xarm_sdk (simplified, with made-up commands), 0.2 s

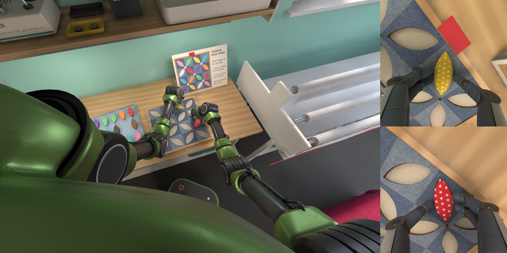R 564 142 37, 10 -1 -99, -13 -99 0, 39, tips 0 -29 145, 12 26 147, -12 27 146. L 645 326 37, 1 10 -99, 100 -7 0, 38, tips 0 27 145, 12 -28 146, -12 -28 147. Base. Camera 95 24 882, 43 16 -89, 35 -94 0
right.set_servo_cartesian([563.5, 142.1, 37.0, 180.0, -5.8, -7.3])
right.set_gripper_position(261)
right.move_thumb(0.0, -28.9, 145.2)
right.move_index(11.5, 26.5, 146.6)
right.move_middle(-11.5, 27.4, 146.4)
left.set_servo_cartesian([645.3, 325.8, 37.5, -179.9, -5.8, 86.0])
left.set_gripper_position(259)
left.move_thumb(0.0, 27.4, 145.0)
left.move_index(11.5, -27.8, 146.4)
left.move_middle(-11.5, -28.5, 146.6)
base.move(0.0, 0.0, 0.0)

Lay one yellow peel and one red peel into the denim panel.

right.set_servo_cartesian([556.5, 152.0, 60.0, 180.2, -2.8, -5.4])
right.set_gripper_position(287)
right.move_thumb(0.0, -29.5, 145.1)
right.move_index(11.5, 30.5, 146.6)
right.move_middle(-11.5, 29.3, 146.5)
left.set_servo_cartesian([637.6, 332.4, 60.2, -179.6, -2.8, 80.4])
left.set_gripper_position(286)
left.move_thumb(0.0, 29.6, 145.0)
left.move_index(11.5, -29.7, 146.4)
left.move_middle(-11.5, -30.3, 146.6)
base.move(0.0, -0.2, 0.0)
